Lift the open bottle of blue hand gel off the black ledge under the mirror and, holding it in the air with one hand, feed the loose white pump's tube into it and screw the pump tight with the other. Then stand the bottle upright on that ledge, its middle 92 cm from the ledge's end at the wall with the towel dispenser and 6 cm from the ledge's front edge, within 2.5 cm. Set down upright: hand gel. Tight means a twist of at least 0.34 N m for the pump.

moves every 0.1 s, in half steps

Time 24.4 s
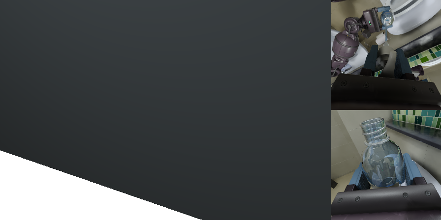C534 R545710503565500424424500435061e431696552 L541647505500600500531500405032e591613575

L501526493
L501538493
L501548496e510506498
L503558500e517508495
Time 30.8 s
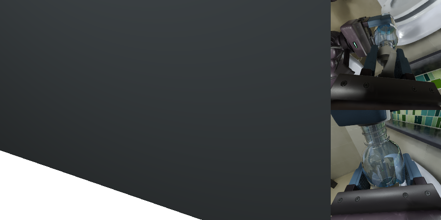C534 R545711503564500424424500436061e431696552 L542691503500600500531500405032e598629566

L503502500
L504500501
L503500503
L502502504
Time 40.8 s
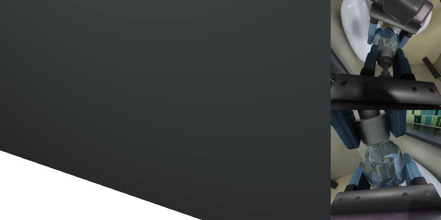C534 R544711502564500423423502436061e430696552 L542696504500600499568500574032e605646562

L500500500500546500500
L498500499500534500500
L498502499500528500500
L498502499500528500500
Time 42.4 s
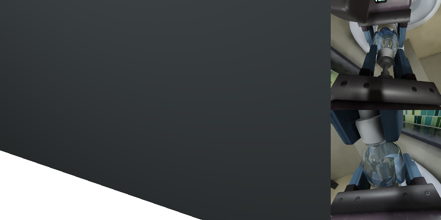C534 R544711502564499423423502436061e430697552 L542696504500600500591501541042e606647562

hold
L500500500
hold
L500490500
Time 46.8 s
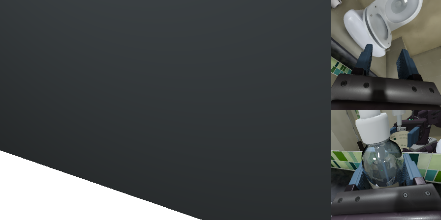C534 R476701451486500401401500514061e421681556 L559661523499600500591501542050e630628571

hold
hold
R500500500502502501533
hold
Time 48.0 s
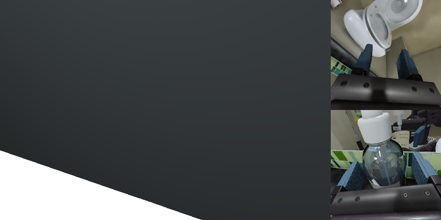C534 R476701453486500401401500514094e421681556 L559661523499600500591501542050e630628571

R508500557
R512498584
R515500597
R514500594
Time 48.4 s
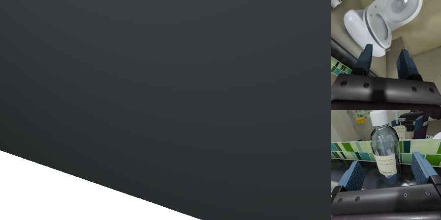C534 R478701471486500401401500514094e416677561 L559661523499600500591501542050e630628571

R513500580
R508500557
R505500535
R503500515
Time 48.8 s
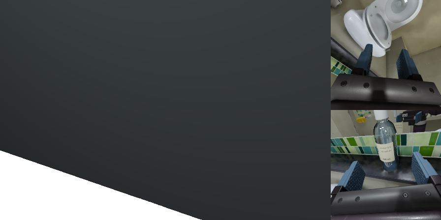C534 R480701482486500401401500514094e413674565 L559661523499600500591501542050e630628571

R502500504
hold
R500500500
hold
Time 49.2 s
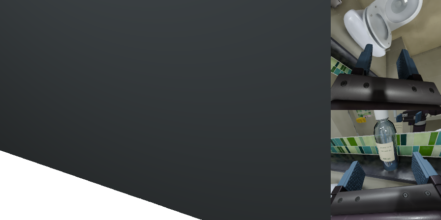C534 R480701482486500401401500514094e413674565 L559661523499600500591501542050e630628571

R500500500
hold
hold
hold
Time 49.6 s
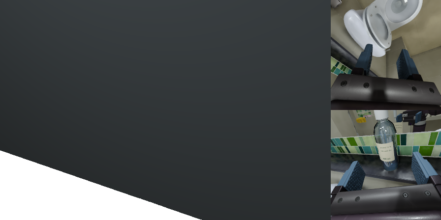C534 R480701482486500401401500514094e413674565 L559661523499600500591501542050e630628571

hold
hold
hold
hold
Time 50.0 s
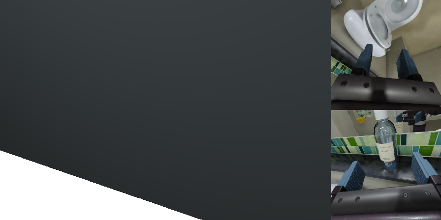C534 R480701482486500401401500514094e413674565 L559661523499600500591501542050e630628571

hold
hold
hold
hold
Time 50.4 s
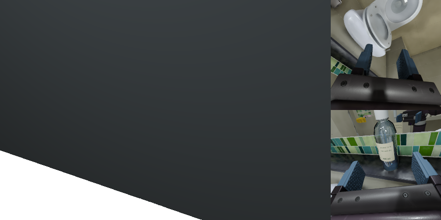C534 R480701482486500401401500514094e413674565 L559661523499600500591501542050e630628571

done
